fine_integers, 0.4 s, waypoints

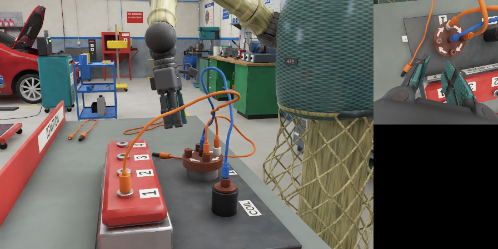R 728 66 158, -9 17 -98, 70 71 6, 37. Base. Camera 1171 864 384, -50 -83 -25, -86 52 0
72751,6564,15812,-11208,-27637,-1910,3740,0,0,0

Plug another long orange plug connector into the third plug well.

71161,1719,14559,-16027,-29145,-896,3740,7,0,-2
